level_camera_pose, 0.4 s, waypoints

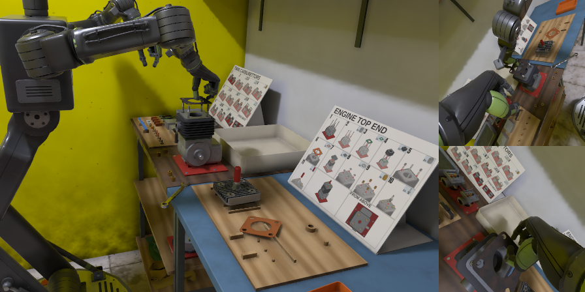R -35 323 1307, 4 100 -3, 78 -1 62, 6, tips 18 31 107, 18 61 108, 6 44 66, -10 42 58, -22 41 53. L -239 205 1362, 0 100 0, -97 0 25, 10, tips 15 -29 124, 16 -65 125, 7 -44 74, -10 -41 66, -22 -39 60. Base. Camera 559, 2 35 94, 100 -4 0
R491581577504600497578499562006t500500500i500500500m500500500r500500500l500500500 L440551590500600500403500525010t500500500i500500500m500500500r500500500l500500500 B500500500

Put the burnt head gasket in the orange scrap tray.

R491577577503600496578501562000t500503498i501496498r500500501 Lm499501500
